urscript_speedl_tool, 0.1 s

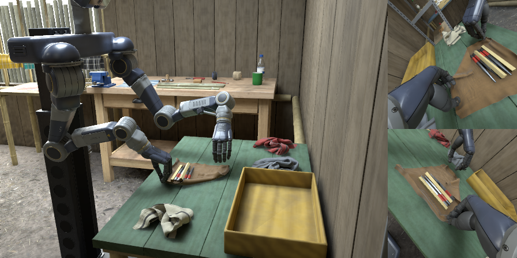R -130 549 1129, 3 100 1, 100 -3 9, 0, tips 13 44 125, 21 53 126, 4 48 126, -13 47 122, -28 49 109. L 86 517 1238, 0 100 -3, 20 3 98, 32, tips 15 -23 124, 21 -70 126, 4 -71 125, -13 -71 121, -28 -73 109. Base. Camera 580, -1 30 95, 100 2 0

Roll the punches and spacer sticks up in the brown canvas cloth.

speedl(in_tool([0.000, 0.000, 0.000, 0.00, 0.00, 0.00]), a=5) # right
rq_move(255) # right
set_thumb([0.000, 0.000, 0.000]) # right
set_index([0.000, 0.000, 0.000]) # right
set_middle([0.000, 0.000, 0.000]) # right
set_ring([0.000, 0.000, 0.000]) # right
set_little([0.000, 0.000, 0.000]) # right
speedl(in_tool([0.113, -0.129, 0.012, 0.03, 0.02, 0.14]), a=5) # left
rq_move(169) # left
set_thumb([0.000, 0.000, 0.000]) # left
set_index([0.000, 0.000, 0.000]) # left
set_middle([0.000, 0.000, 0.000]) # left
set_ring([0.000, 0.000, 0.000]) # left
set_little([0.000, 0.000, 0.000]) # left
set_base([0.000, 0.000, 0.00])
